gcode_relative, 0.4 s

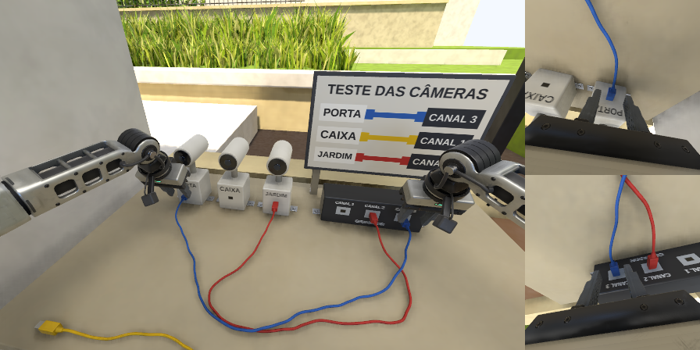R 578 -323 77, 38 -5 -92, 12 99 -1, 41. L 644 282 76, 48 -5 -87, 11 99 1, 41. Base. Camera 130 7 442, 86 6 -50, 8 -100 0

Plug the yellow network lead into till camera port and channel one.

T1 G91 G1 X-52.9 Y-24.9 Z8.3 A0.4 B0.0 C-12.5 S43.8
T2 G91 G1 X-51.5 Y16.4 Z7.3 A-0.3 B0.1 C12.7 S42.5
